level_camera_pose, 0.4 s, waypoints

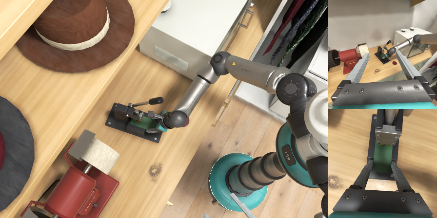R -46 1327 391, -47 87 16, 31 0 95, 55. L 164 874 20, -54 31 78, 80 -10 59, 80. Camera 1397, 1 94 33, 100 -1 0
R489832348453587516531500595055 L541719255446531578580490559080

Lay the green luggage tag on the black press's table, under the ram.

R487833348452586516531500595045
